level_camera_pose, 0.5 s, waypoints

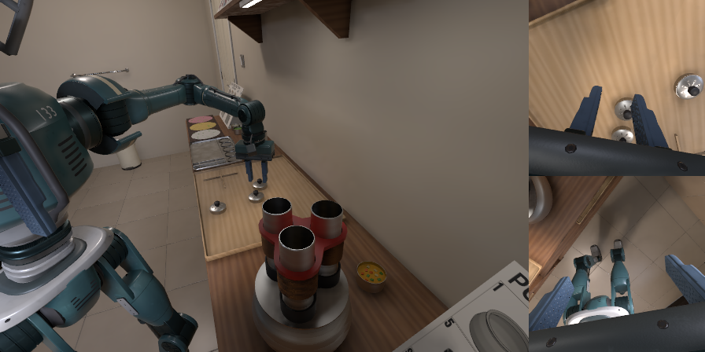R -221 120 109, 0 100 0, -31 0 -95, 110. L -51 382 688, -1 100 1, -96 -1 27, 36. Base. Camera 1364, -4 48 88, 100 8 0
R445530277500600500469500405110 L487596422499600501404499527036 B500500500

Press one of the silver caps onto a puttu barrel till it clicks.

L481618450499600500404499528036
